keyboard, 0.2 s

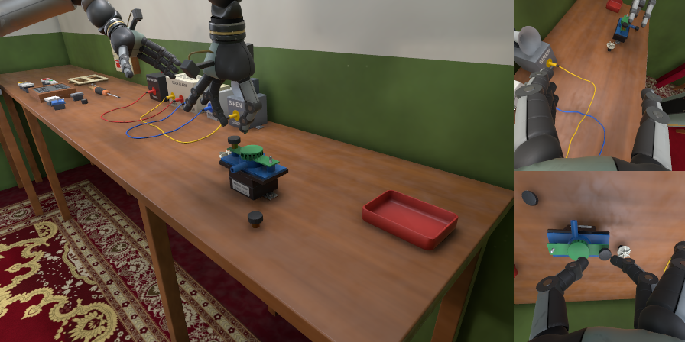R -54 198 619, -3 100 10, -77 -8 63, 33, tips 0 -26 145, 23 102 129, 0 24 146, -23 103 129. L -284 146 925, 63 59 -50, -56 -10 -82, 126, tips 0 76 145, 23 -74 147, 0 -74 147, -23 -74 147. Base. Camera 335, -2 44 90, 100 5 0

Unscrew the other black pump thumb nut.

R> a3 r1 w16 k1 e2 j2 x1
